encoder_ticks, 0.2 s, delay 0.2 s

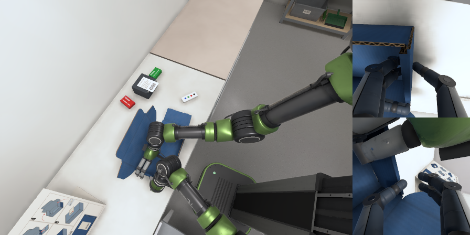R joints -24 16 68 17 -72 -67, 535 131 102, 8 86 -50, -4 51 86, 21, tips 0 -17 144, 12 21 147, -12 21 147. L joints -25 -1 86 -39 -90 -57, 472 127 36, 27 -5 -96, -1 100 -5, 7, tips 0 10 143, 12 -15 146, -12 -13 146. Torso joints 805. Base. Camera 323 132 903, 21 -37 -91, -90 -43 -4
1773,2232,2819,2237,1231,1281,21,0,-17,144,12,21,147,-12,21,147,1767,2035,3027,1602,1020,1398,7,0,10,143,12,-15,146,-12,-13,146,805,0,0,2048

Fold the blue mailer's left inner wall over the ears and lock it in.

1775,2235,2795,2236,1244,1277,59,0,-54,147,12,21,147,-12,21,147,1768,2036,3032,1603,1017,1395,10,0,11,143,12,-16,146,-12,-14,146,804,0,0,2048
